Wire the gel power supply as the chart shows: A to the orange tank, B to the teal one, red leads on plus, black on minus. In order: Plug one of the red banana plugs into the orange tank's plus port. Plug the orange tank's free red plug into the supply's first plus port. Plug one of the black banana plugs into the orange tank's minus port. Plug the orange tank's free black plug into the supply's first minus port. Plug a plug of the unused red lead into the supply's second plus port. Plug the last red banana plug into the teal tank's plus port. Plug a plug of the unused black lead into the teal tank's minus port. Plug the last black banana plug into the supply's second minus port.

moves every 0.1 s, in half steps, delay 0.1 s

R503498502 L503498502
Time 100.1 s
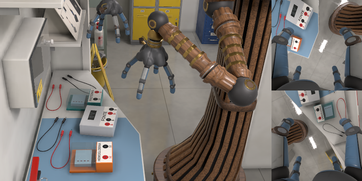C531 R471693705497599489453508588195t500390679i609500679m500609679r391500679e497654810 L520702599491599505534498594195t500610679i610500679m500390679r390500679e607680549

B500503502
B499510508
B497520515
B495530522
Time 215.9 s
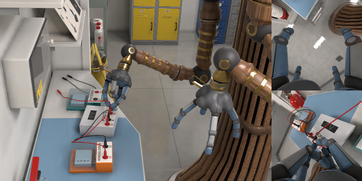C531 R479753633473568432525574563000t500535621i510499678m500539679r490499679e594743696 L570702519490599503506498600195t500610679i610500679m500390679r390500679e666680496

R500504497533500485500
R501506498532500486500
R501506498529498487500e401480557
R501506498525498489500
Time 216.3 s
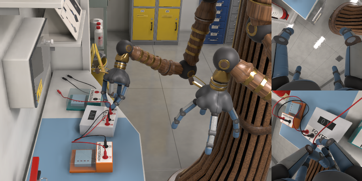C531 R478755633481585451532553579000t500535621i510498678m500539679r489498679e576741709 L569702519490599503506498600195t500610679i610500679m500390679r390500679e666680496

R502510501523500489500
R503514502515500493500i494503497r507503496
R502516504t500500499i490506495r511506493
R502518504i489509494r513509492
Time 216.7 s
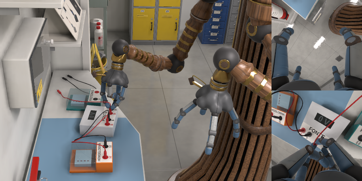C531 R479756633486593465534538586000t500535621i510497678m500539679r489497678e561737715 L570702519490599503506498600195t500610679i610500679m500390679r390500679e666680497

R503518502t500500501i489509494r513509492
Ri489509494r512509493
hold
R502504501
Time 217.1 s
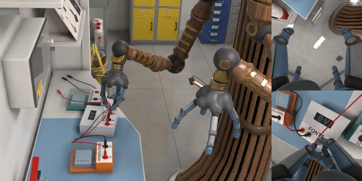C531 R478757633486593465534538586000t500535621i510498678m500539679r489498678e562738715 L570702519490599503506498600195t500610679i610500679m500390679r390500679e666680496

R503496500
R503496500
Rt500500499i493498497r507498497
Ri489495494r510495495
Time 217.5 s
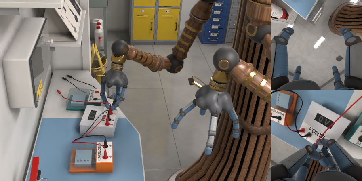C531 R478756632486593465534537586000t500534622i511503678m500539679r489503678e560737715 L569702519490599503506498600195t500610679i610500679m500390679r390500679e666680496

Ri488494493r511493495
Ri487496492r512495493
Rt500500501i487500492r513499492
Ri487503492r513503492
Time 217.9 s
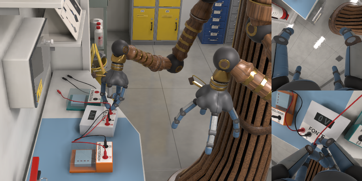C531 R479756633487593465535537586000t500535621i511496679m500539679r489496679e561737715 L570702519490599503506498600195t500610679i610500679m500390679r390500679e666680497

hold
Ri506499501m500505500r494499501
R502498504i506496501r494496501
Rt500500499i506494500r494494500
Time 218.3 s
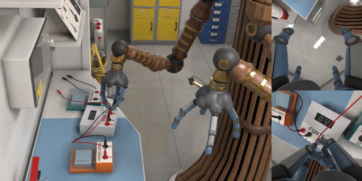C531 R479756632487593465534537586000t500535622i513497678m500542679r488498679e561737715 L570702519490599503506498600195t500610679i610500679m500390679r390500679e666680497

Ri506498500m500502500r494498500
Ri504503500r496503500
Ri503505500r497505500
Rt500500501i501505500r499504500
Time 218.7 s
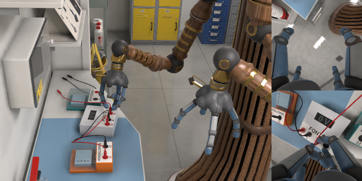C531 R479756633487593465534537586000t500535621i519496679m500544679r481496679e561737715 L570702519490599503506498600195t500610679i610500679m500390679r390500679e666680497

Rr499503500
hold
hold
hold
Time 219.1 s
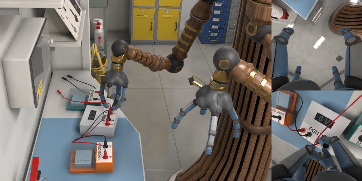C531 R479756633487593465534537586000t500535622i519500679m500545679r480500679e561737715 L570702519490599503506498600195t500610679i610500679m500390679r390500679e666680497

Rt500500499
R500500503
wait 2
R502498504t500500501
hold
R501496506
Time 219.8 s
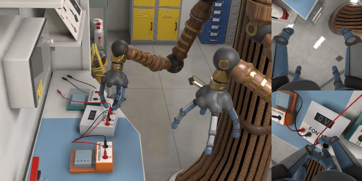C531 R478756633487593465534537586000t500535621i519500679m500545679r480500679e561737715 L570702519490599503506498600195t500610679i610500679m500390679r390500679e666680497

R501476513e485492514
R497456525e473488520
R483444550t500500499e465486527
R468444571499498502500e462482534
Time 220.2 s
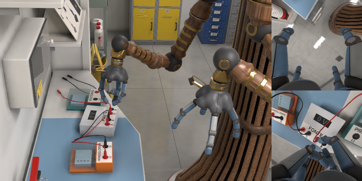C531 R477748638486593465534537586000t500535622i519500679m500545679r480500679e557736719 L570702519490599503506498600195t500610679i610500679m500390679r390500679e666680497

R457454585502492507500e470482540
R452470589507482515500e482484541
R448484588511474523500t500500501e492488544
R446492587513472529500e501492543
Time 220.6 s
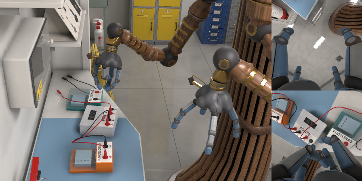C531 R468741654482592466523537590000t500535621i519500679m500545679r480500679e553733725 L569702519490599503506498600195t500610679i610500679m500390679r390500679e666680497

R445498586515470531500e506492542
R443502585516470529500e506492542
R441508583519470529500e508492540
R442514582519470529500t500500499e510492537
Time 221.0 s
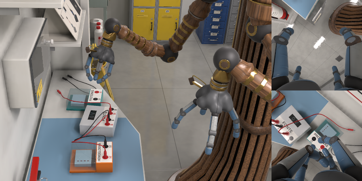C531 R454741673469591471494528596000t500535622i519500679m500545679r480500679e554731735 L570702519490599503506498600195t500610679i610500679m500390679r390500679e666680497

R440516582522472528500e512492538
R439520579522472528500e511492535
R439524577523472527500e510490534
R438528574523474527500t500500501e508488533
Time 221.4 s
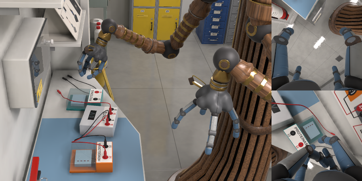C531 R440745690457587477468509594000t500535621i519500679m500545679r480500679e557729743 L570702519490599503506498600195t500610679i610500679m500390679r390500679e666680497

R436536567525474526500e506488532
R436540564525474526500e502488528
R441542551523478522500e499490522
R448542537519482519500
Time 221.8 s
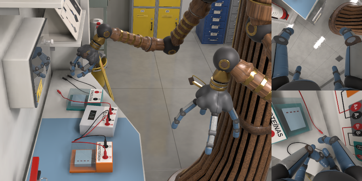C531 R426753705445582483450484585000t500535622i519500679m500545679r480500679e558726751 L570702519490599503506498600195t500610679i610500679m500390679r390500679e667680497

R460536520512490511500t500500499
R474528508
R487516501
R496506499
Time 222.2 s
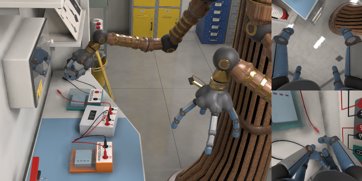C531 R417761709442580486446475580000t500535621i519500679m500545679r480500679e555725753 L569702519490599503506498600195t500610679i610500679m500390679r390500679e666680497

Rt500500501
hold
R502500501
hold
hold
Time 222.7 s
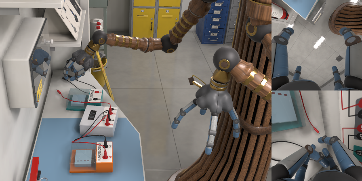C531 R417761709441580486446475581000t500535622i519500679m500545679r480500679e555725752 L570702519490599503506498600195t500610679i610500679m500390679r390500679e666680497

Rt500500499
Ri503500500r506500500
hold
R502498501r504500500
Rt500500501
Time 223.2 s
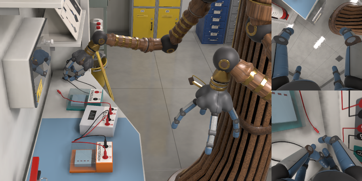C531 R417761709441580486446475581000t500535621i522500678m500545679r485500679e555725752 L570702519490599503506498600195t500610679i610500679m500390679r390500679e666680497

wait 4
Rt500499499
Rt500499498
Rt500500499
hold
Rt500500501
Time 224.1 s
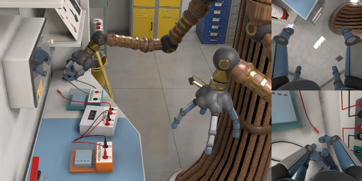C531 R417761709441580486446475581000t500534621i522500679m500545679r485500679e555725752 L570702519490599503506498600195t500610679i610500679m500390679r390500679e666680497

Rt500500501e500504493
R502498501e503516472
Re508522456
Re507522450
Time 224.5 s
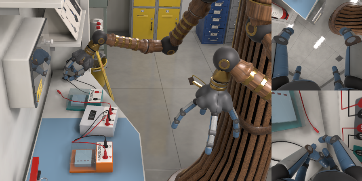C531 R417761709441580485446475581000t500534622i522500679m500545679r485500679e556726750 L570702519490599503506498600195t500610679i610500679m500390679r390500679e666680497

Rt500500499e505520452
Re505520456
Re504516458
Re502514460
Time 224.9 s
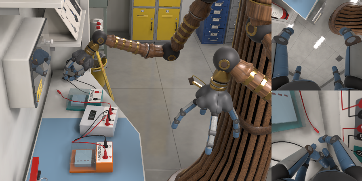C531 R417761708441580485446475581000t500534621i522500679m500545679r485500679e557731740 L570702519490599503506498600195t500610679i610500679m500390679r390500679e666680497

Rt500500501e503512462
Re501508471
R502500501
hold
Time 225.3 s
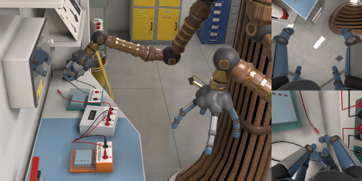C531 R417761708441580485446475581000t500534622i522500679m500545679r485500679e558734732 L570702519490599503506498600195t500610679i610500679m500390679r390500679e666680497

hold
Rt500500499
Rt500500498
R500498500t500500499
R495500494501500496500
R488502489500500490500t500500501
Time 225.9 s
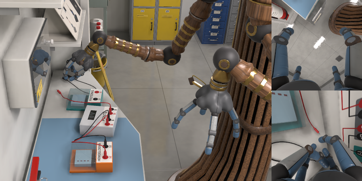C531 R417761708441580486446475581000t500534620i522500679m500545679r485500679e558734731 L570702519490599503506498600195t500610679i610500679m500390679r390500679e666680497

R481504481500500490500t500500501
R476504475500500490500t500500501
R476506472500498490500
R478508476501498488500
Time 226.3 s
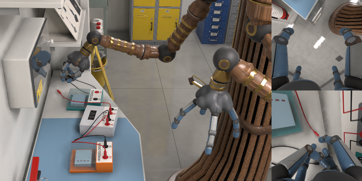C531 R413763704447584486445479581000t500534621i522500679m500545679r485500679e549730733 L569702519490599503506498600195t500610679i610500679m500390679r390500679e666680497

R479514477502500484500t500500499
R478520479501500481500
R482526484501500478500
R487530488502500477500
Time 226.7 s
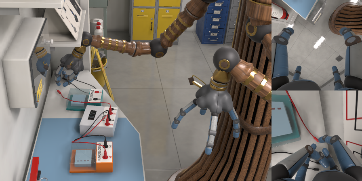C531 R408766698457590487442484580000t500534621i522500679m500545679r485500679e537723734 L570702519490599503506498600195t500610679i610500679m500390679r390500679e667680497

R492526494502500474500t500500501
R496518499500500473500
R498514503500500483500
R502514501
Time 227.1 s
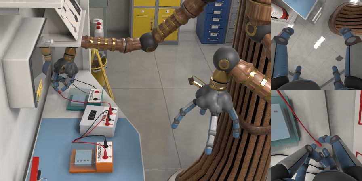C531 R406772696475596488440495580000t500534621i522500679m500545679r485500679e524713732 L569702519490599503506498600195t500610679i610500679m500390679r390500679e667680497

R504512501
R503510502500500500500t500500499
hold
R502504501
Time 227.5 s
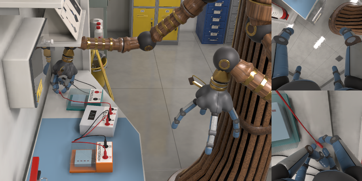C531 R406776697478597488440496580000t500534621i522500679m500545679r485500679e523712731 L570702519490599503506498600195t500610679i610500679m500390679r390500679e667680497

hold
R502500501t500500501
hold
hold
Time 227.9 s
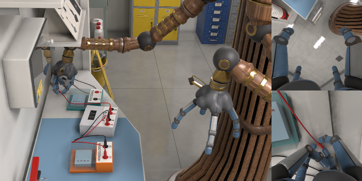C531 R406776696478597488440496580000t500534621i522500679m500545679r485500679e523713731 L570702519490599503506498600195t500610679i610500679m500390679r390500679e667680497

Ri494500500r503500500
hold
Rt500500499i494500500m500501501
Ri494500500
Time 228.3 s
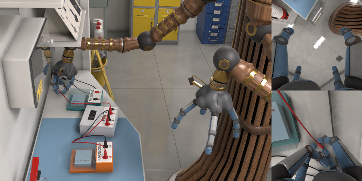C531 R406776696478597488440496580000t500534622i519500679m500545679r487500679e523713731 L570702519490599503506498600195t500610679i610500679m500390679r390500679e667680497

Ri494500500
Ri496500500
Rt500500501m501500500
Rm501499500
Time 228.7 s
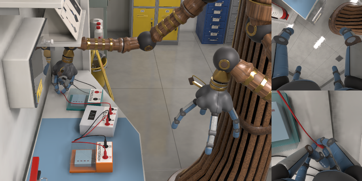C531 R406776696478597488440496580000t500534621i513500679m500545679r488500679e523713731 L570702519490599503506498600195t500610679i610500679m500390679r390500679e667680497

Ri499501499m500498499
hold
Ri499501498m499498498
Rt500500499
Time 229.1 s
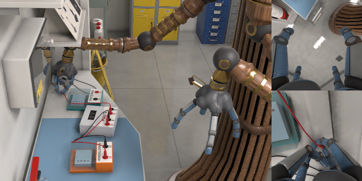C531 R406776696478597488440496580000t500534622i512500679m500545679r488500679e523713731 L570702519490599503506498600195t500610679i610500679m500390679r390500679e667680497

Ri490501495m499499499r509500495
Ri492501497m499500501r513500493
Ri493500498m500501502r513500492
Rt500500501i493500498
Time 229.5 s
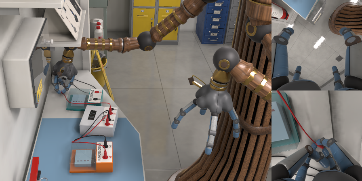C531 R406776696478597488440496580000t500534621i511500678m499544678r490500678e523713731 L570702519490599503506498600195t500610679i610500679m500390679r390500679e667680497

Ri491500496m501501502r513501492
Ri488500494
hold
hold
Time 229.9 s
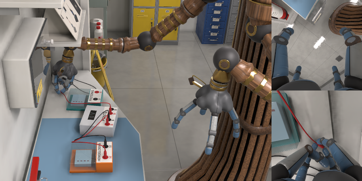C531 R406776696478597488440496580000t500535622i513500680m500545680r492500677e523713731 L570702519490599503506498600195t500610679i610500679m500390679r390500679e667680497

hold
hold
R503496502
R505490504
R506480505498500506500i491500495m500500498r504499498e509504512
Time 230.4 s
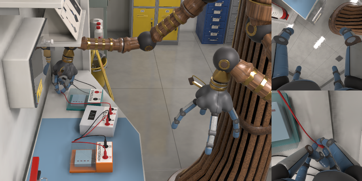C531 R406775697478597488440496580000t500535622i512500680m500545680r492501677e523713731 L569702519490599503506498600195t500610679i610500679m500390679r390500679e667680497

R508470506498500513500i488500493r507499497
R514460508498500526500i487500493r509499496
R517454507497500538500i487500492r510499495
R518446509496500546500r512499493
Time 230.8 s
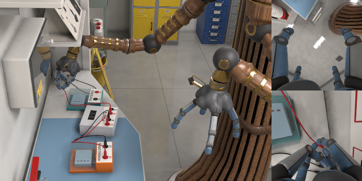C531 R408768698464593487441489580000t500534622i512500680m500545678r491500678e530718734 L569702519490599503506498600195t500610679i610500679m500390679r390500679e667680497

R521440508496500549500t500500499r513499492
R526442509499500532500
R528448508496502512500e533516499
R537446510480514500500
